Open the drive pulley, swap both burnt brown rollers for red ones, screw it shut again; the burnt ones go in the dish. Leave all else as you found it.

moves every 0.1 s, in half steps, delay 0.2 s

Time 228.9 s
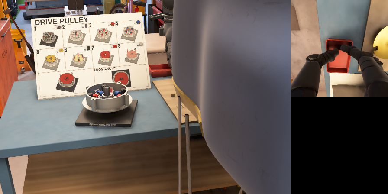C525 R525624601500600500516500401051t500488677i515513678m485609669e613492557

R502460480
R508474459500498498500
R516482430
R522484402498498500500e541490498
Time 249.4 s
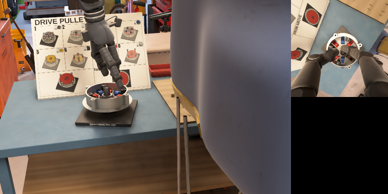C525 R467600511511598514548507413051t500488677i515513678m485609669e548472538

R496498487498602500500e502512502
R495496487498606502500e521538517
R498500487498606502500e536554526
R502500490498604502500
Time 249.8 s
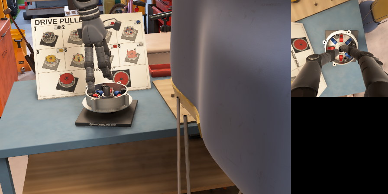C525 R467600508517599500475505403051t500488677i515513678m485609669e547476538

R502502488498602502500
R500502488498600502500
R501508486499596504500e556542528
R501518486499592504500
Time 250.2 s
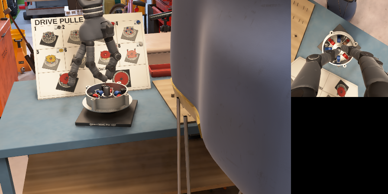C525 R466601506511599487415502448051t500488677i515513678m485609669e556488543

R500526488499578504500
R500532492500548502500e511458504
R499526496500520502500e491418496
hold
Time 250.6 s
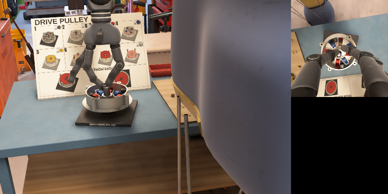C525 R466605504499598483400500506051t500488677i515513678m485609669e567499548

hold
R500498500500500500500
hold
hold
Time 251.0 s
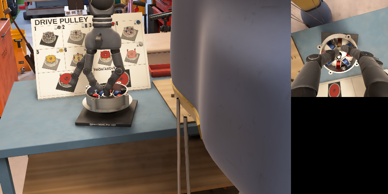C525 R466608504498599483401500511051t500488677i515513678m485609669e566488548

hold
R499498496
hold
R499498496
hold
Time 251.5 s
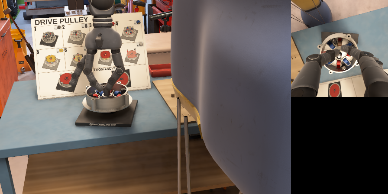C525 R466608504498599483401500511051t500488677i515513678m485609669e565488547

hold
R498502491
R495506485
R495518483
R496526487
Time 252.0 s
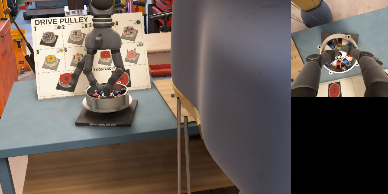C525 R466608503498599483401500511051t500488677i515513678m485609669e565488547

R498526491
R499518496
R500510498
R500502498
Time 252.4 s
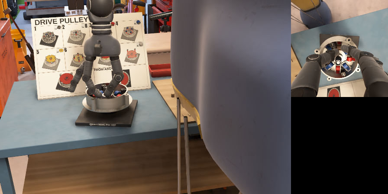C525 R465613501498599483401500511051t500488677i515513678m485609669e563492547

hold
hold
hold
R498502498
R498504498
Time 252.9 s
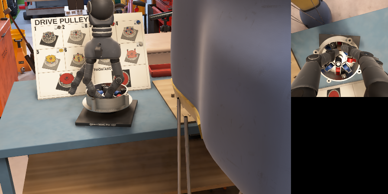C525 R466615501498599483401500511051t500488677i515513678m485609669e563493547

R498506498
R498498498t500500499
hold
hold
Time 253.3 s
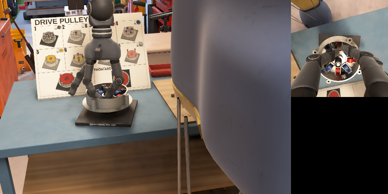C525 R466615501498599483401500511050t500488677i515513678m485609669e563494547

hold
Rt500500501
Rt500501501
Rt500502500
Rt500501500
R499496496
Rt500499500
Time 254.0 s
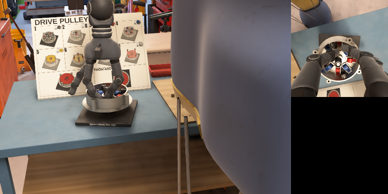C525 R465615501498599483401500511050t500489677i515513678m485609669e563494547

R498498498t500498500
Rt500499500
hold
hold
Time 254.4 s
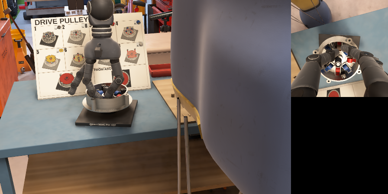C525 R465615501498599483401500511051t500488677i515513678m485609669e563493547

hold
R500498498
hold
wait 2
Rt500505498i500495498
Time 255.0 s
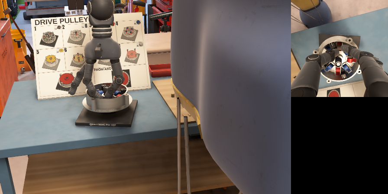C525 R466615501498599483401500511051t500488677i515513678m485609669e563493547

hold
Ri500495498
Ri500495498
Ri500495498
hold
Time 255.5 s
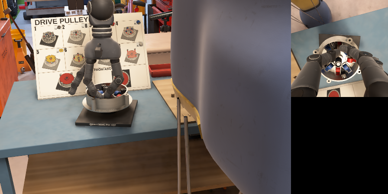C525 R466615501498599483401500511045t500492675i515509676m485609669e563493547

Rt500501500i500495498
Rt500501499
Rt500502499i500495498
Rt500503498
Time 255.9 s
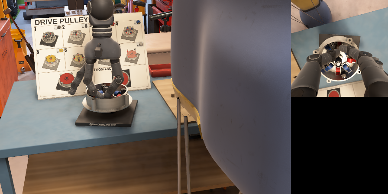C525 R466615501498599483401500511045t500491676i515508676m485609669e563493547

hold
hold
R500498498
hold
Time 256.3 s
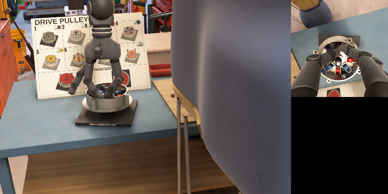C525 R466615501498599483401500511045t500490675i515507676m485609669e563493547

R500496498
hold
R498494498
R498494498
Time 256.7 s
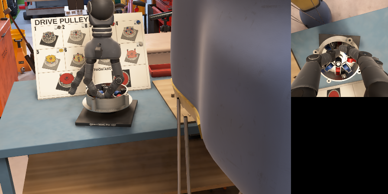C525 R466615501498599483401500511045t500491675i515507676m485609669e564493547

R498492498
R498492498
R498492498
hold
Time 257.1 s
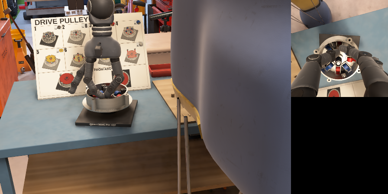C525 R466614501498599483401500511045t500490675i515507676m485609669e564493547

hold
hold
R498486498
R498472498
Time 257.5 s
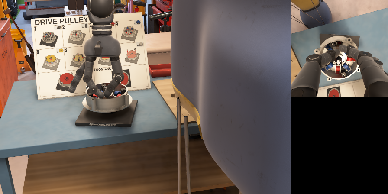C525 R466613501498599483401500511045t500490675i515507676m485609669e564492547

R500454498
R503446496500498500500
R512452502500494500500
R529468508500488498500e521468506
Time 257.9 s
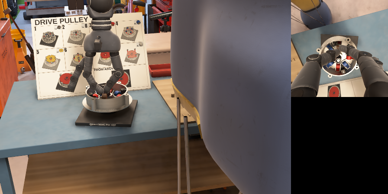C525 R466608501498599483401500511045t500490675i515507676m485609669e565489547

R560482518502478498500e540470512
R586486528502468500500e567466520
R609490534502462500500
R623492539504456499500
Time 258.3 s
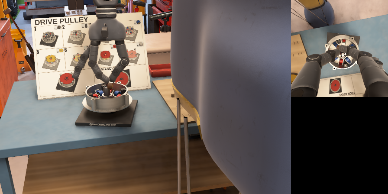C525 R472601503500599484400500502045t500490675i515507676m485609669e570482549

R627492540504454499500e594462517
R626494542504452499500e599462514
R620496551504450501500e598466508
R614500564504446501500e601472506
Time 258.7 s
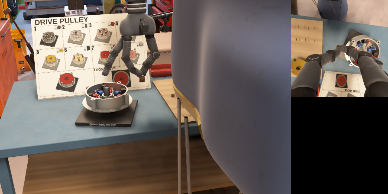C525 R494599511502599487403499475045t500490675i515507676m485609669e590475553

R598504581504442501500e589474502
R583508596504440501500e576480499
R555516611504440501500e555488499
R531518620504440503500e531494498
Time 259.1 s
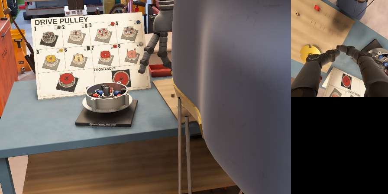C525 R522599526505600493423499436045t500490675i515507676m485609669e612468555

R505522627504444503500e508498500
R486522628503448505500e484506501
R470524627503450505500e469508502
R463524623505454505500e459512502
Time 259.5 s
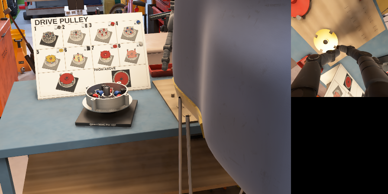C525 R530604551505600496457499410045t500490675i515507676m485609669e620466554

R461526623505456505500e449518502
R461524621503456505500e444530503
R464522607503460505500e460550506
R470522588503468505500e468554506
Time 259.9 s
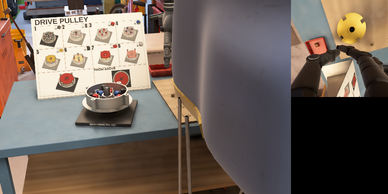C525 R524610579503600499491499400045t500490675i515507676m485609669e611467554

R478522557503478505500e471536502
R486516530504488503500e475526501
R492506509e485516501
hold
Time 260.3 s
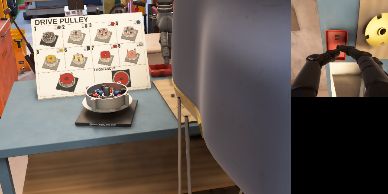C525 R518615598500600499515499401045t500490675i515507676m485609669e603475555

R497498495502500500500
hold
hold
hold
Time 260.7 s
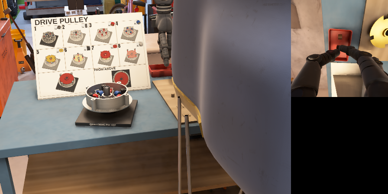C525 R518616600500600500517500401045t500490675i515507676m485609669e602476555

R498506498
R500514498
R503526496
R501532496
R501528496
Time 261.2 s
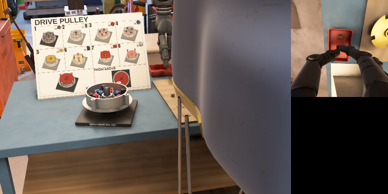C525 R518618600500600500517500401045t500490675i515507676m485609669e602477555

R498518498
hold
hold
R498496498
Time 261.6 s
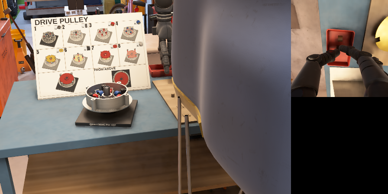C525 R518625600500600500517500401045t500490675i515507676m485609669e601482556

hold
hold
R498500498500502500500
R499504496
R499506496
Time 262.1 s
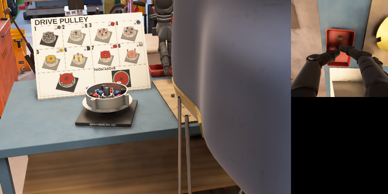C525 R518625600500600500517500401045t500490675i515507676m485609669e601482556

R500506498
R498496498
Rt500502500i500496498
Ri500495498
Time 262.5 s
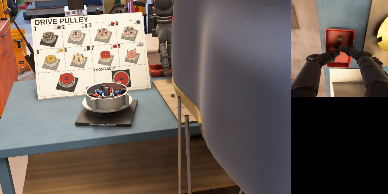C525 R518626600500600500516500401045t500491675i515508676m485609669e601483556

hold
Ri500495498
hold
R500496498
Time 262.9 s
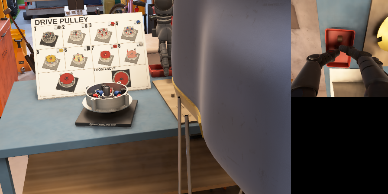C525 R518626600500600500516500401045t500490676i515507676m485609669e601483556

hold
hold
R498496498
hold
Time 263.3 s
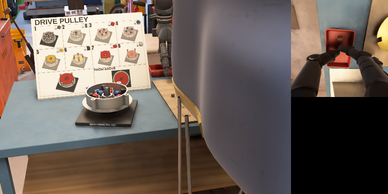C525 R518626600500600500516500401045t500490676i515506676m485609669e601483556

hold
Rt500498501i500502502
Rt500496501i500505502
Rt500495501
Rt500499500
Ri500502500
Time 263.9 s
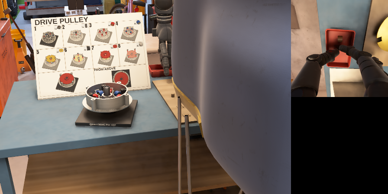C525 R518626600500600500516500401049t500487677i515509677m485609669e601483556

hold
Rt500501500
Rt500501500
Ri500501501
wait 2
R498484498
R498468498
R498456498
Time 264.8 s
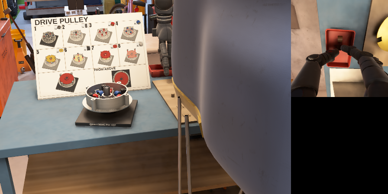C525 R518626600500600500516500401051t500488677i515513678m485609669e601483556

R502454492
R509462477
R519474457
R532486425500498500500e545482501
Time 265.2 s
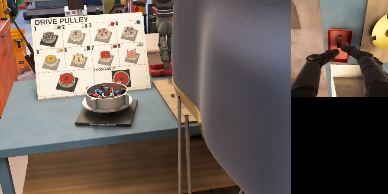C525 R518618599500600500516500401051t500488677i515513678m485609669e603478556

R543486400
R550486386498498500500
R553490378498498500500e566488497
R554492374e558490495
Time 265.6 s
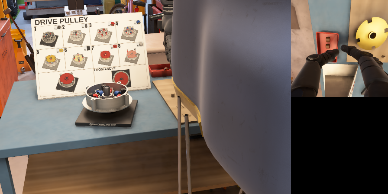C525 R524614585500600501517501401051t500488677i515513678m485609669e614473556

R552494374498498498500e552494496
R554496374e552496496
R554498372496496499500e548500495
R554500372e542506496
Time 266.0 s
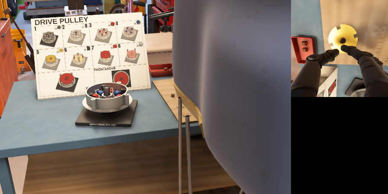C525 R536613560499600502518502402051t500488677i515513678m485609669e627469555

R554500374e533508497
R554502374498498498500e525512499
R554504376e518514500
R547506389498498500500e510516500
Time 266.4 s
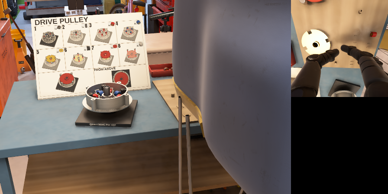C525 R548613533499600501520501402051t500488677i515513678m485609669e636469554

R539510406498498500500
R525512436
R514512462498498498500
R505506485
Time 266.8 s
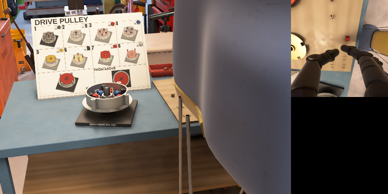C525 R557614512499600501521501402051t500488677i515513678m485609669e637472554

hold
R499498496
hold
hold
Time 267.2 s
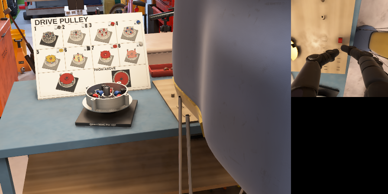C525 R560617505500600500522500402051t500488677i515513678m485609669e636474554

hold
R504504499e525518499
R511510498e535534499
R521522498e547550497
R522530500e546550497
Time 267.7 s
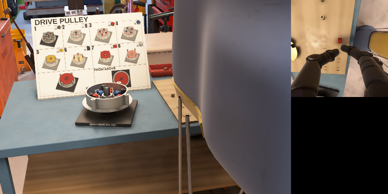C525 R561617505500600500522500402051t500488677i515513678m485609669e637476554

R516530499
R504520499
hold
R496500497
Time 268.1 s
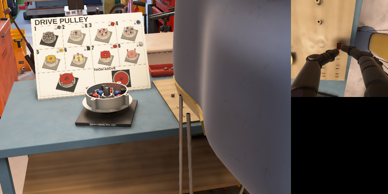C525 R565623506500600500522500402051t500488677i515513678m485609669e644485554

hold
hold
hold
R498500498
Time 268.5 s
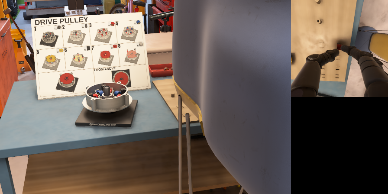C525 R565624506500600500522500402051t500488677i515513678m485609669e644486554

R498502498
R498504498
R498504498
R501506496
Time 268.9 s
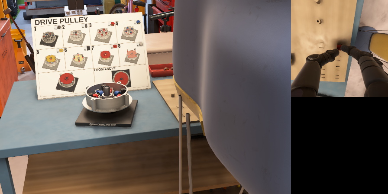C525 R565625506500600500522500402051t500488677i515513678m485609669e644486554

R501506496
R498498498
R498496498
hold
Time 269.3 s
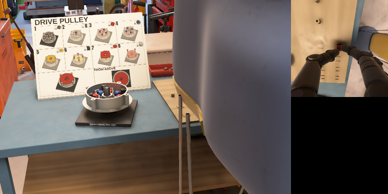C525 R565626506500600500522500402050t500488677i515513678m485609669e644487554

hold
hold
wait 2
R498496498
hold
